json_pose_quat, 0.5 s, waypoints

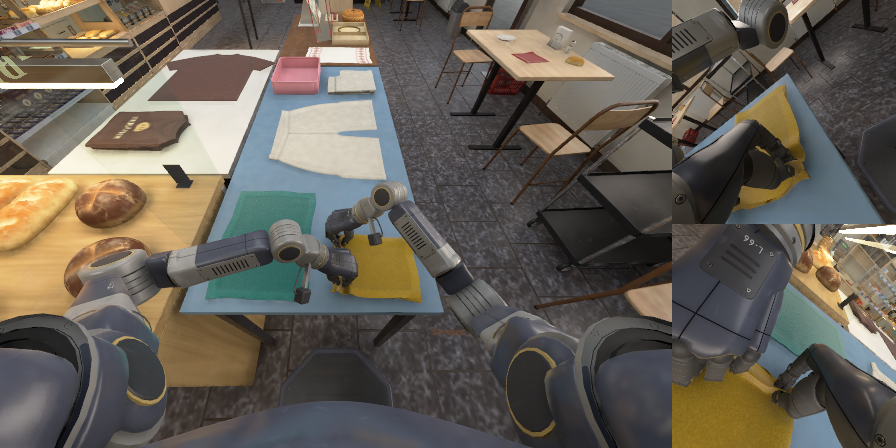R 461 -7 20, 0 1 -100, 9 100 1, 1, tips 16 34 125, 21 50 126, 7 51 126, -13 47 122, -28 49 110. L 334 -15 21, 1 0 -100, -8 100 0, 0, tips 15 -37 125, 22 -52 126, 5 -54 126, -13 -48 122, -28 -49 109. Base. Head 0 54. Camera 105 1 615, 58 0 -81, 0 -100 0
{"right": {"position": [0.461, -0.007, 0.020], "rotation": [0.001, -0.047, -0.999, -0.005], "gripper": 0.001, "thumb": [0.016, 0.034, 0.125], "index": [0.021, 0.050, 0.126], "middle": [0.007, 0.051, 0.126], "ring": [-0.013, 0.047, 0.122], "little": [-0.028, 0.049, 0.110]}, "left": {"position": [0.334, -0.015, 0.021], "rotation": [0.003, -0.038, 0.999, -0.001], "gripper": 0.000, "thumb": [0.015, -0.037, 0.125], "index": [0.022, -0.052, 0.126], "middle": [0.005, -0.054, 0.126], "ring": [-0.013, -0.048, 0.122], "little": [-0.028, -0.049, 0.109]}, "base": [0.000, 0.000, 0.000], "head": [0.001, 0.948]}

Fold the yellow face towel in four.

{"right": {"position": [0.462, -0.013, 0.031], "rotation": [-0.002, -0.047, -0.999, -0.014], "gripper": 0.000, "thumb": [0.020, 0.073, 0.106], "index": [0.019, 0.028, 0.114], "middle": [0.005, 0.040, 0.120]}, "left": {"position": [0.333, -0.019, 0.031], "rotation": [-0.001, -0.037, 0.999, 0.015], "thumb": [0.020, -0.078, 0.104], "index": [0.018, -0.030, 0.116], "middle": [0.005, -0.043, 0.120], "ring": [-0.013, -0.047, 0.121], "little": [-0.027, -0.049, 0.109]}}
